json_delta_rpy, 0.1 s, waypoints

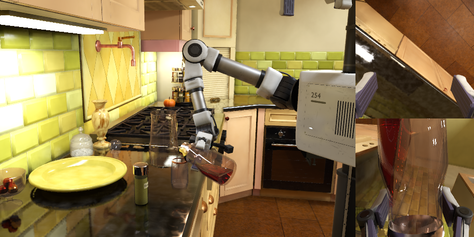R 500 -198 127, 66 74 -12, -8 22 97, 65. L 564 246 515, 0 0 -100, 0 100 0, 96. Camera 1026 627 451, -47 -86 -20, -88 48 0

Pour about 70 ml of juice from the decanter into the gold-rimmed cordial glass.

{"right": {"position": {"x": -0.5, "y": 0.7, "z": 1.9}, "rotation": {"roll": 0.7, "pitch": 0.2, "yaw": -0.1}, "grip": 0.52}, "left": {"position": {"x": -1.1, "y": 1.4, "z": 0.4}, "rotation": {"roll": -0.1, "pitch": -0.1, "yaw": 0.0}}}
